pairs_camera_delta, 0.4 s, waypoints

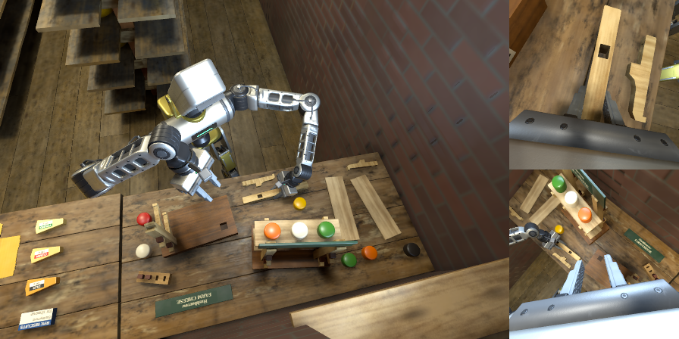R -120 59 695, 36 57 74, -42 81 -41, 38. L 95 112 1173, -49 49 72, -27 -87 41, 30. Base. Camera 1119, 4 -43 -90

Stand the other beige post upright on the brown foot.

R: position x=+0 y=+0 z=+0 | L: position x=-49 y=-27 z=-112 rotation rx=-18.4 ry=+17.0 rz=+11.2 grip=-10 | base forward=+0 left=+0 turn_left=+0.0
